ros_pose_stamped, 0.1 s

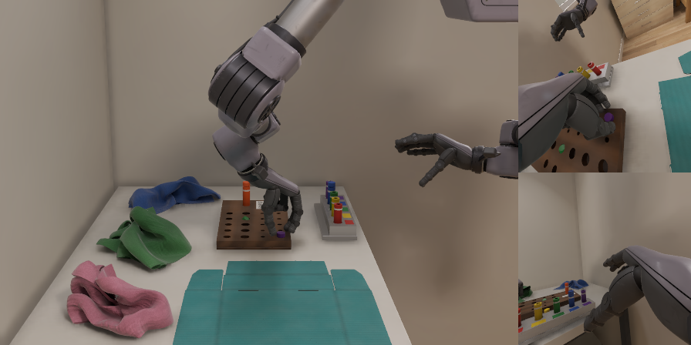R 489 61 132, -6 89 -44, 70 35 62, 96, tips 15 -12 123, 26 105 124, 5 106 125, -16 106 122, -40 102 103. L 283 373 42, 0 0 -100, -54 84 0, 27, tips 15 -26 125, 22 -68 126, 5 -67 126, -11 -40 66, -27 -37 59. Base. Camera -1129 424 533, 97 0 -25, 0 -100 0
right_pose: {position: {x: 0.4888, y: 0.0607, z: 0.1315}, orientation: {x: -0.307, y: -0.792, z: -0.478, w: 0.223}}
right_gripper: {position: 0.0960}
right_thumb: {thumb_x: 0.0151, thumb_y: -0.0121, thumb_z: 0.1231}
right_index: {index_x: 0.0259, index_y: 0.1055, index_z: 0.1244}
right_middle: {middle_x: 0.0050, middle_y: 0.1064, middle_z: 0.1253}
right_ring: {ring_x: -0.0161, ring_y: 0.1062, ring_z: 0.1217}
right_little: {little_x: -0.0397, little_y: 0.1020, little_z: 0.1032}
left_pose: {position: {x: 0.2829, y: 0.3735, z: 0.0415}, orientation: {x: 0.283, y: -0.959, z: 0.002, w: 0.000}}
left_gripper: {position: 0.0270}
left_thumb: {thumb_x: 0.0147, thumb_y: -0.0257, thumb_z: 0.1247}
left_index: {index_x: 0.0223, index_y: -0.0681, index_z: 0.1256}
left_middle: {middle_x: 0.0050, middle_y: -0.0675, middle_z: 0.1257}
left_ring: {ring_x: -0.0113, ring_y: -0.0402, ring_z: 0.0658}
left_little: {little_x: -0.0270, little_y: -0.0373, little_z: 0.0592}
base: {forward: 0.0000, left: 0.0000, turn_left: 0.000}

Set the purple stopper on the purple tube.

right_pose: {position: {x: 0.4885, y: 0.0604, z: 0.1314}, orientation: {x: -0.306, y: -0.792, z: -0.478, w: 0.223}}
right_thumb: {thumb_x: 0.0150, thumb_y: -0.0120, thumb_z: 0.1231}
right_index: {index_x: 0.0259, index_y: 0.1054, index_z: 0.1244}
right_ring: {ring_x: -0.0161, ring_y: 0.1062, ring_z: 0.1218}
left_pose: {position: {x: 0.2832, y: 0.3731, z: 0.0348}, orientation: {x: 0.283, y: -0.959, z: 0.002, w: 0.000}}
left_gripper: {position: 0.0272}
left_thumb: {thumb_x: 0.0148, thumb_y: -0.0255, thumb_z: 0.1247}
left_index: {index_x: 0.0220, index_y: -0.0673, index_z: 0.1255}
left_middle: {middle_x: 0.0050, middle_y: -0.0670, middle_z: 0.1255}
left_ring: {ring_x: -0.0114, ring_y: -0.0402, ring_z: 0.0656}
left_little: {little_x: -0.0275, little_y: -0.0381, little_z: 0.0588}
